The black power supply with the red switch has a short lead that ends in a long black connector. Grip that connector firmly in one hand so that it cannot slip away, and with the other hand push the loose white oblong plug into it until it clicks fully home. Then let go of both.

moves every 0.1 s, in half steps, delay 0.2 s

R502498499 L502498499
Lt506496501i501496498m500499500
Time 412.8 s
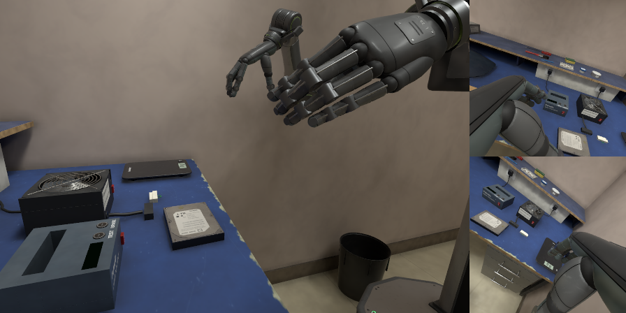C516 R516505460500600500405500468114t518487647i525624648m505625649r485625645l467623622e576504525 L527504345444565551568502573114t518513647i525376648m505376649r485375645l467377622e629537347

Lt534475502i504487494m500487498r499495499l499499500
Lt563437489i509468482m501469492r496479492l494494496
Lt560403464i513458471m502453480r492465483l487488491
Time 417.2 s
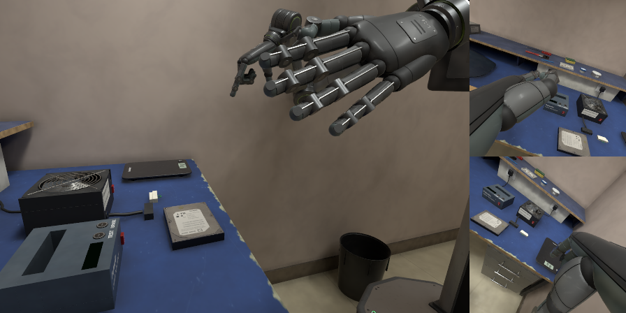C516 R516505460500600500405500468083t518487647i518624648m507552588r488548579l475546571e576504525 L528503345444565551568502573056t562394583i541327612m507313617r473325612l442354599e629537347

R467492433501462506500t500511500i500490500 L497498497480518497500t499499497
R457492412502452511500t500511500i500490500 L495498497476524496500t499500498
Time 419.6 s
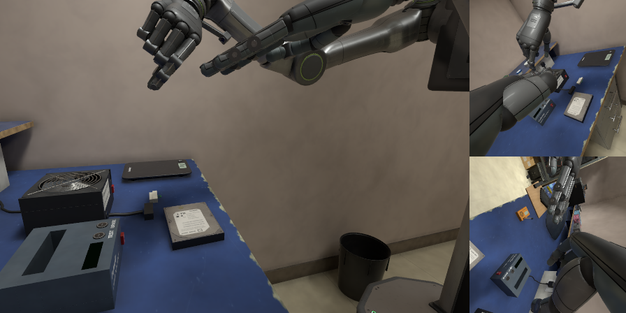C516 R465499367447582479536500407046t518512648i518599649m507552589r488548579l474547571e549482439 L522507342487599511595516472053t568391581i541327612m507313616r473325612l442354599e610518324

Lt498500499
L502498500t499500499
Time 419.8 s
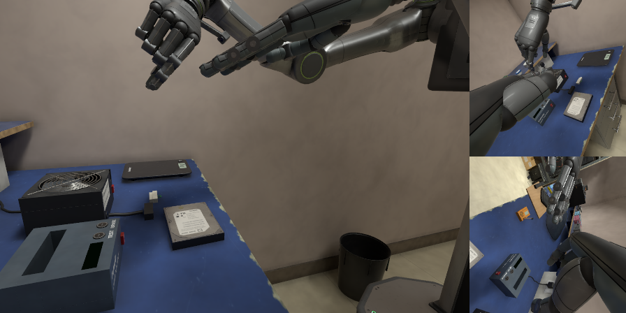C516 R465499367447582479536500407046t518512648i518599649m507552589r488548579l474547571e549482439 L522507342487599511595516471053t567391582i541327612m507313616r473325612l442354599e610518324

hold
R504496501 L501498502
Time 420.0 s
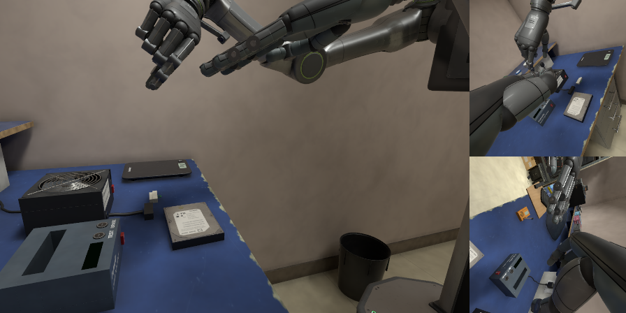C516 R465499367447582479536500407046t518512648i518599649m507552589r488548579l474547571e549482439 L522507342487599511595516472053t566391581i541327612m507313616r473325612l442354599e610518324

hold
R506496501
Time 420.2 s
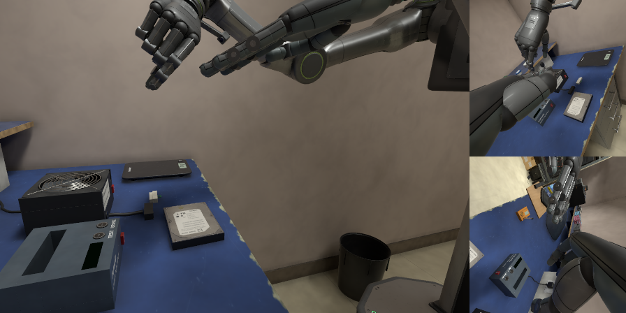C516 R465499367447582479536500407046t518512648i518599649m507552589r488548579l474547571e549482439 L522507342487599511595516472053t565391580i541327612m507313616r473325612l442354599e610518324

hold
L502498500
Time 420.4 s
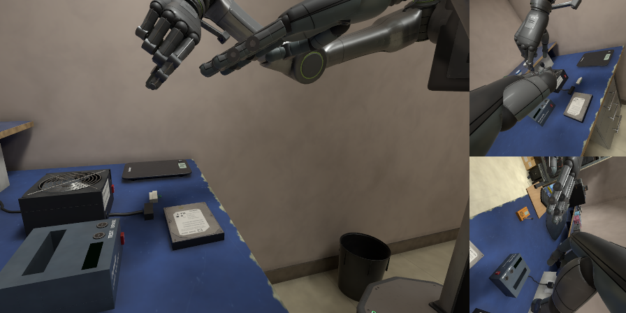C516 R465499367447582479536500407046t518512648i518599649m507552589r488548579l474547571e549482439 L522507342487599511595516472053t565391580i541327612m507313616r473325612l442354599e610518324

R504496499
hold
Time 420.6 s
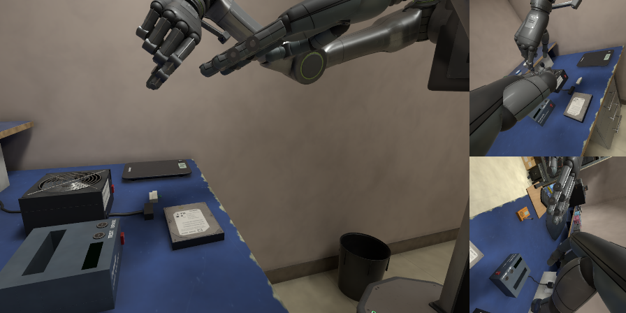C516 R466499367447582479536500407046t518512648i518599649m507552589r488548579l474547571e549482440 L522507342487599511595516472053t565391580i541327612m507313616r473325612l442354599e610518324

R504498499 L502500500t501500501
R504504501e499500496 L502506500t503500501e499506498
R502516500e499510496 L502516500t504500501e499516498
R502528500e499522496 L502528500e499528498
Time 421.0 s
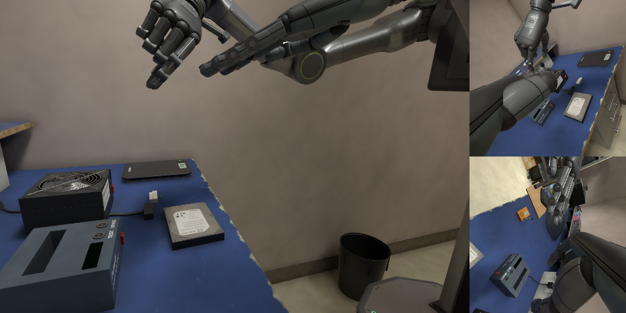C516 R466499367447582479536500407046t518512648i518599649m507552589r488548579l474547571e549482439 L522507342487599511595516472053t566391581i541327612m507313616r473325612l442354599e610518324

R502538500e499532496 L502538500t498500499e499538498
R504548501e499542496 L502548500e500548498
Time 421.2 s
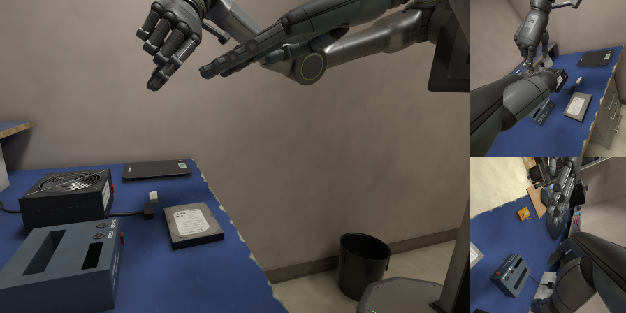C516 R466500367447582479536500407046t518512648i518599649m507552589r488548579l474547571e549485439 L522509342487599511595516472053t568391582i541327612m507313616r473325612l442354599e610521324

R504558501e501550496 L504558499e502556499
R504562501e501552496 L504562499t499501500e504558499
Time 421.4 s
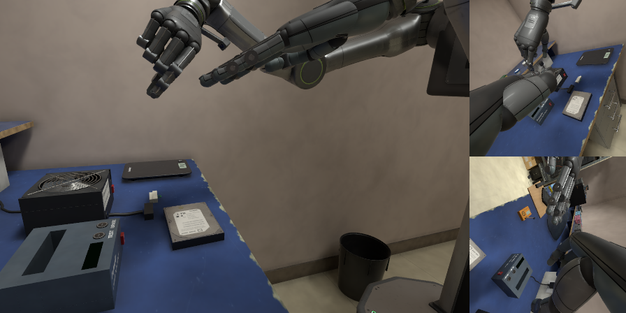C516 R465504367447582479536500407046t518512648i518599649m507552589r488548579l474547571e549489439 L522512342487599511595516472053t567391581i541327612m507313616r473325612l442354599e610525324

R502556500e499548496 L502556500e502554499
R502550500e499546496 L502552500e499550498
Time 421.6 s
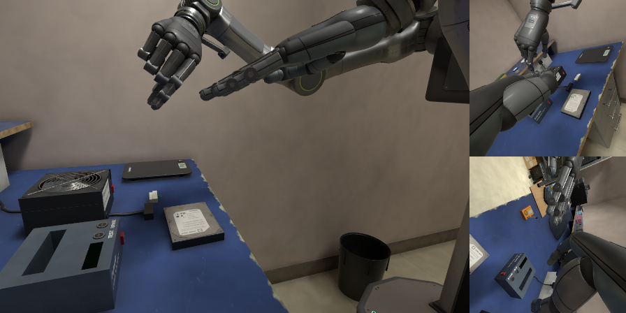C516 R466510367447582479536500407046t518512648i518599649m507552589r488548579l474547571e549494439 L522518342487599511595516472053t566391580i541327612m507313616r473325612l442354599e611530324

R504550501e499546496 L502552500e499552498
R504552501e499548496 L504554501e500554498
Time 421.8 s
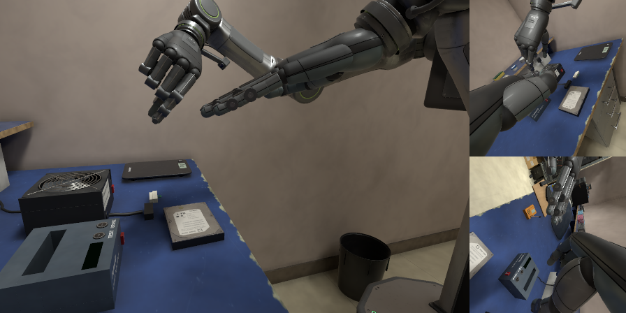C516 R465514367447582479536500407046t518512648i518599649m507552589r488548579l474547571e549496439 L522522342487599511595516472054t565392581i541327612m507313616r473325612l442354599e611533324

R504552501e499546496 L502550500e499552498
R502550499e499546496 L502550500e499550498
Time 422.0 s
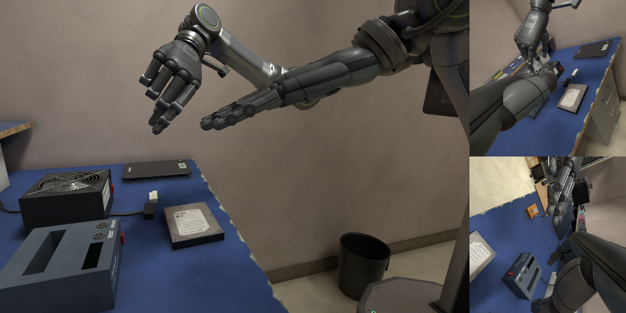C516 R466519367447582479536500407046t518512648i518599649m507552589r488548579l474547571e549503440 L522528342487599511595516472054t565392581i541327612m507313616r473325612l442354599e611540325

R504550499e499546496 L502550500e499550498
R504550499e499546496 L502550499e499550498
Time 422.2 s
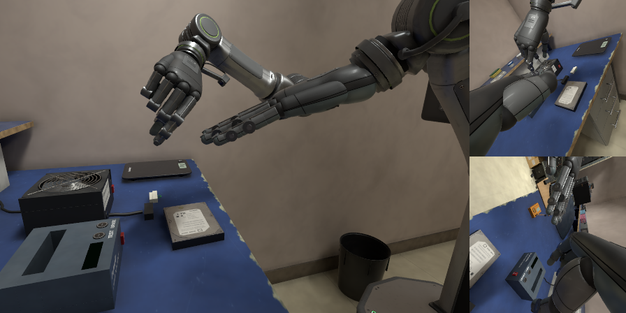C516 R466524367447582479536500407046t518512648i518599649m507552589r488548579l474547571e549508439 L522532342487599511595516472054t565392581i541327612m507313616r473325612l442354599e611544325

R504550501e499546498 L502552500e500552498
R502548500e499544498 L502548500e499550498
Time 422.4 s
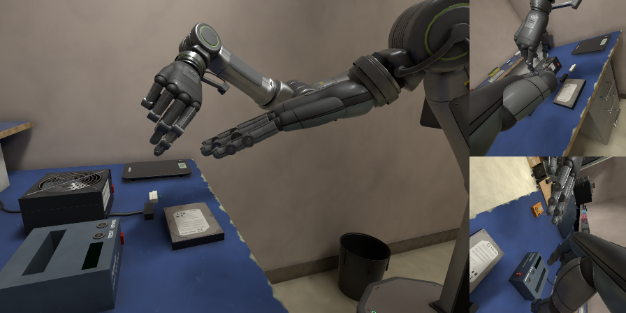C516 R466529367447582479536500407046t518512648i518599649m507552589r488548579l474547571e549513439 L522537342487599511595516472054t565392581i541327612m507313616r473325612l442354599e611549325

R502548500e499544498 L502550500t502499501e499550498
R502550500e499546498 L502550500t503499501e499550498
